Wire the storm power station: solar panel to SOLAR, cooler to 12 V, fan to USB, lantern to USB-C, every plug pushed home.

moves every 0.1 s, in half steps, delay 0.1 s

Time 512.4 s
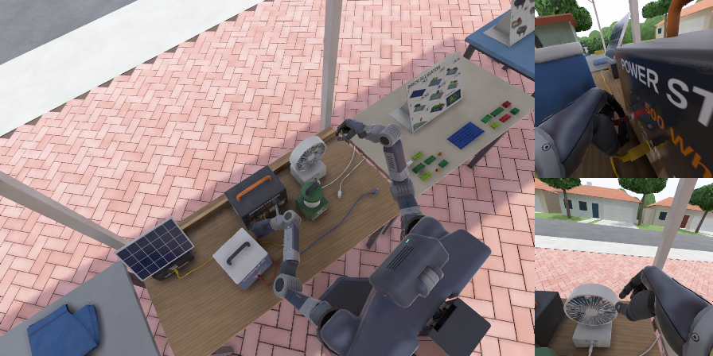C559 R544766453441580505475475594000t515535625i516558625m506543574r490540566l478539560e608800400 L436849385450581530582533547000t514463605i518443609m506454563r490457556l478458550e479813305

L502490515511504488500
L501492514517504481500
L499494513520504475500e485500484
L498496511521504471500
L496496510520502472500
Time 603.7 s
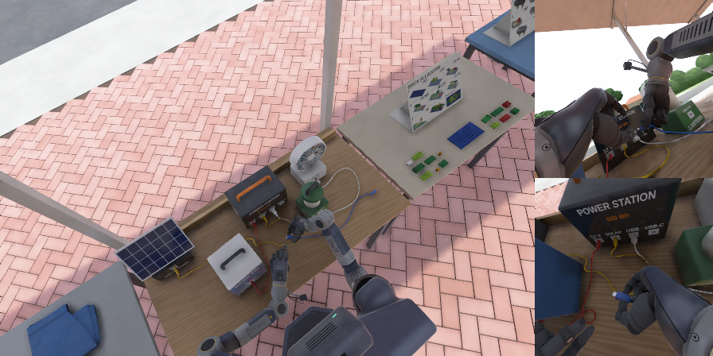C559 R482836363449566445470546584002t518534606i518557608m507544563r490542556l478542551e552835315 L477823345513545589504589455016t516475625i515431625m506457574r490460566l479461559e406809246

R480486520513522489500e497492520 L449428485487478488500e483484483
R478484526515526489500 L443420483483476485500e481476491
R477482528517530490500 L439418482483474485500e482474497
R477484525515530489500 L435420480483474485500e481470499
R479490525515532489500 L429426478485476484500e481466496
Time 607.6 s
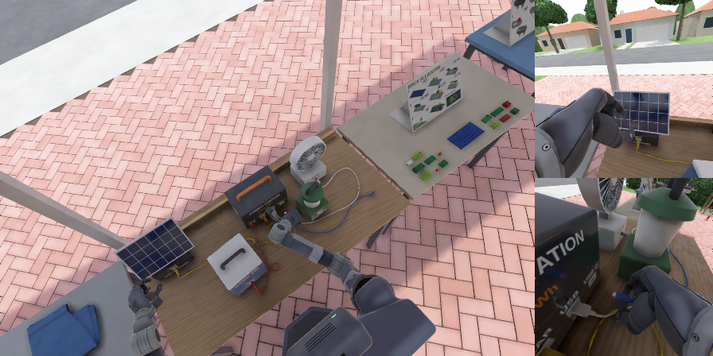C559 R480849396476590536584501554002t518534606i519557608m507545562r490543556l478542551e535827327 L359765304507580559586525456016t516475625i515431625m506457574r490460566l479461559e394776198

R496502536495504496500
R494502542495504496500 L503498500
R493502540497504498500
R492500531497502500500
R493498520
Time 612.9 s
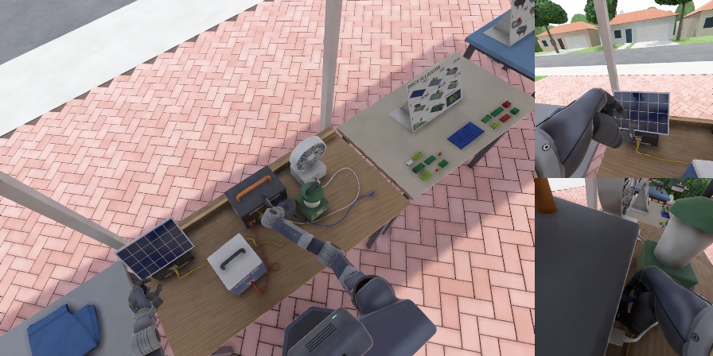C559 R475850411480592533587501549002t516534606i519556607m507545562r490543556l478542551e525817336 L359765304507580559586525456016t516475625i515431625m506457574r490460566l479461559e394776198

R496494509
R494496508
hold
hold
R492494507
hold
R494492508
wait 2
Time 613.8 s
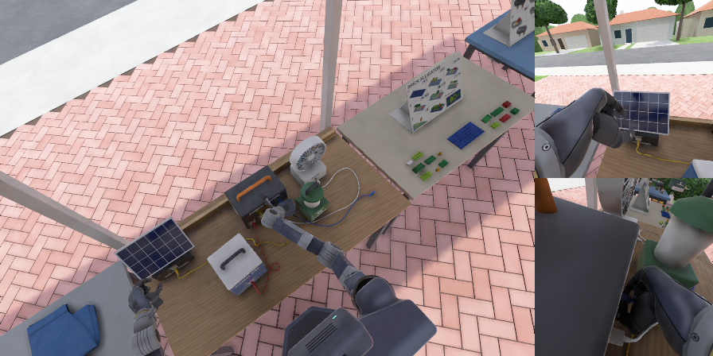C559 R475850411480592534587501549002t516534606i519556607m507545562r490543556l478542551e525817336 L359765304507580559586525456016t516475625i515431625m506457574r490460566l479461559e394776198

R498494503
R501496498
R505498494t507524485i505479486
R508498493
R508498493
hold
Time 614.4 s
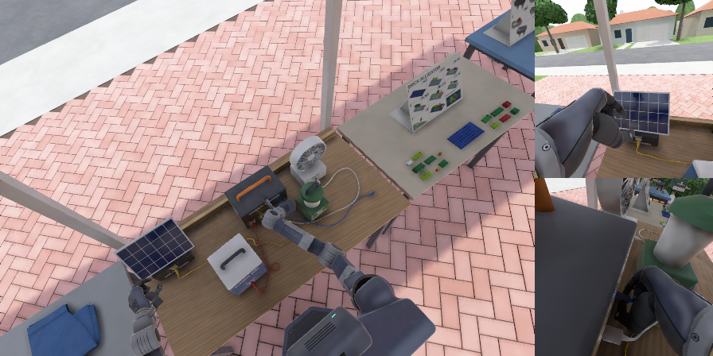C559 R475850410479592534587502550002t519534606i519556607m507545562r490543556l478542551e526818336 L359766304507580559586525456016t516475625i515431625m506457574r490460566l479461559e394776198

hold
hold
R508498496
R509498494
hold
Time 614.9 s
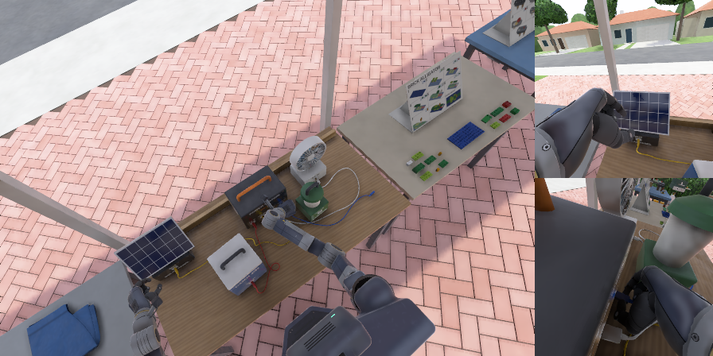C559 R475850410479592534587501550002t520534607i519556608m507545562r490543556l478542551e526819335 L359765304507580559586525456016t516475625i515431625m506457574r490460566l479461559e394776198

hold
hold
R508498499
R505498504
R502498507
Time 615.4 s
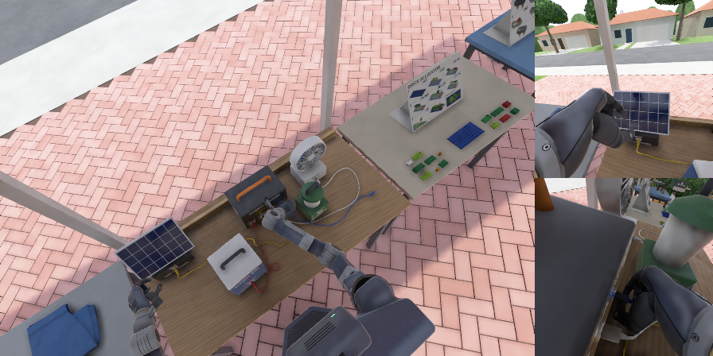C559 R475850410479592534587501550002t521534607i519556608m507545562r490543556l478542551e526819335 L359766304507580559586525456016t516475625i515431625m506457574r490460566l479461559e394776198

R501498508
R499498512
R498498513
R498496513
R498496513
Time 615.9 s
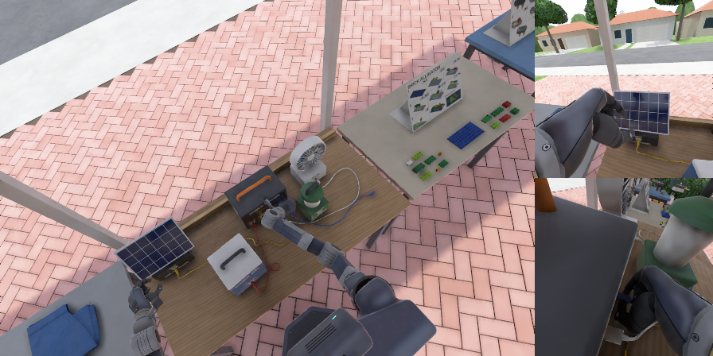C559 R475850410480592534587501549002t518534606i519556608m507545562r490543556l478542551e525817336 L359765303507580559586525456016t516475625i515431625m506457574r490460566l479461559e394776198

hold
hold
hold
R501498506
R502498501e504496505
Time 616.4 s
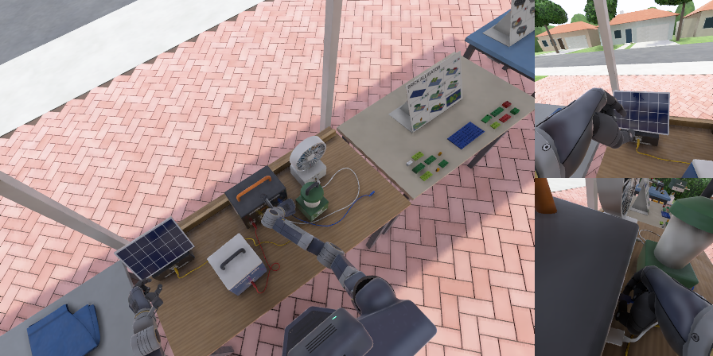C559 R475850411480592534587501549002t517534606i519556608m507545562r490543556l478542551e525817336 L359765304507580559586525456016t516475625i515431625m506457574r490460566l479461559e394776198

hold
R500498503
hold
hold
Rt504519489i504483489
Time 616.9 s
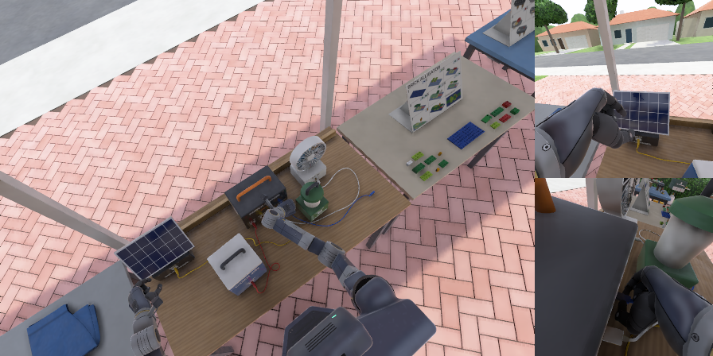C559 R475850411479592534587501549002t518534606i519556608m507545562r490543556l478542551e526817337 L359765304507580559586525456016t516475625i515431625m506457574r490460566l479461559e394776198

Rt501507497i501494497
Rt500499500i500501500
Rt501498500i500501500
Rt501496501i500502499
Rt501495500i500503499
Rt500492501i499508500m500499505r500498504l500499504
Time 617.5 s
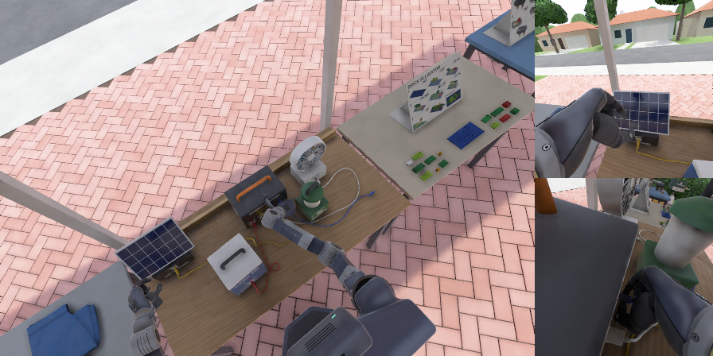C559 R475850411479592534587501549006t518532607i518559608m507545562r490543556l478542551e526817337 L359765304507580559586525456016t516475625i515431625m506457574r490460566l479461559e394776198

Rt499497499i499507500m500498507r500499503l500499503
Rt499500499m500499508r500498507l501498506
Ri500501500m500500506r500499504l500499503
Rm500500505l500500503
Rr500500502l500500502
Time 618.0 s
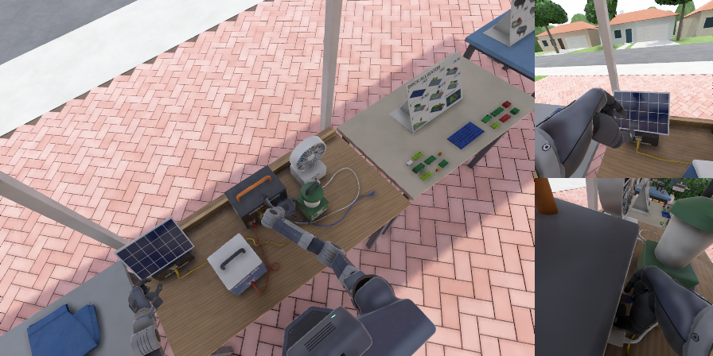C559 R475850411479592534587501549013t517527606i517567608m507544571r490540562l478539556e526817337 L359765304507580559586525456016t516475625i515431625m506457574r490460566l479461559e394776198

R504498498r500500502
R506488495r500500502
R510476490r500500502l501500501
R516466482
R519460474
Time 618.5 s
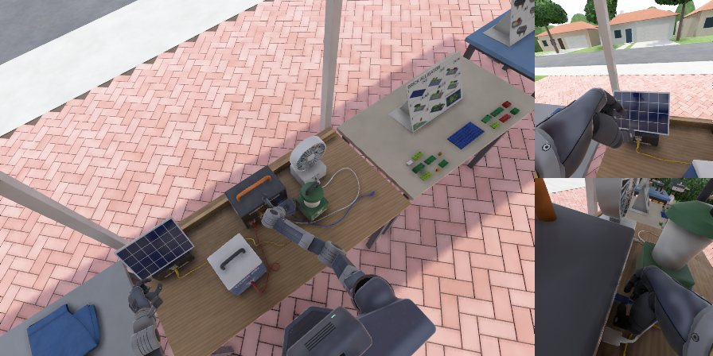C559 R476847410479592534587501549012t517528606i518566608m507543574r490540565l478539559e527817337 L359765304507580559586525456016t516475625i515431625m506457574r490460566l479461559e394776198

R519464474
R514474481
R507486490
hold
R503500500
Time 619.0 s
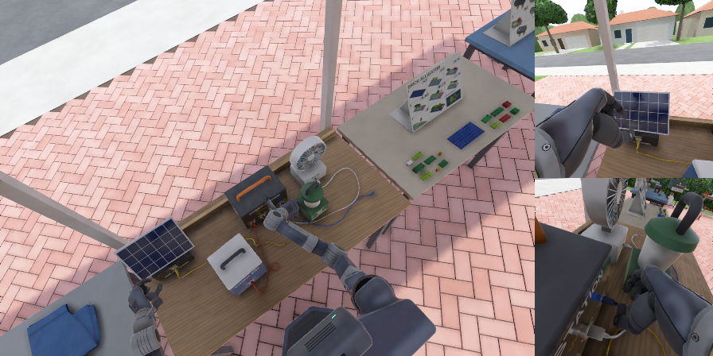C559 R479839405479592534587502549012t517528606i518566608m507543574r490540566l479540559e529819336 L359765304507580559586525456016t516475625i515431625m506457574r490460566l479461559e394776198

hold
R504496498
R507484490504494501500
R513468482506486502500
R521452471510480503500
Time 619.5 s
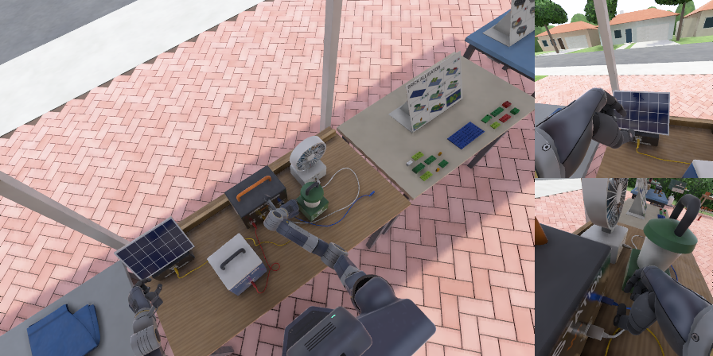C559 R479838404478591535586501551012t517528606i518566608m507543574r490540566l479540559e530820335 L359765304507580559586525456016t516475625i515431625m506457574r490460566l479461559e394776198

R526440464512474504500
R527434460514470505500e544518487
R527430460515470503500
R527430460515470503500
R527430460514468505500
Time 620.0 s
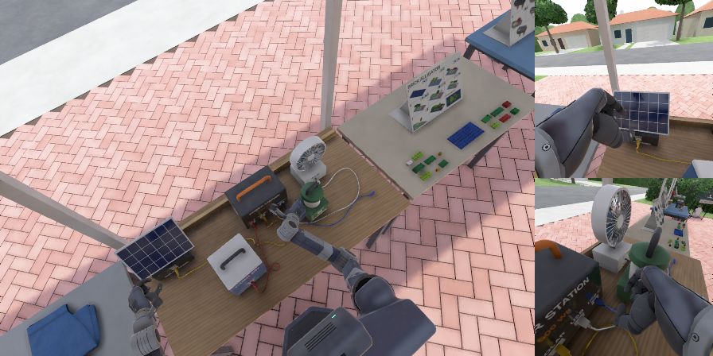C559 R485822395467586538571496570012t517528606i518566608m507543574r490540566l479540559e541825331 L359765304507580559586525455016t516475625i515431625m506457574r490460566l479461559e394776198

R527428460514468505500
R528430461515470503500
R526436464514472505500e526500502
R522446469512476504500
R517460477509482501500
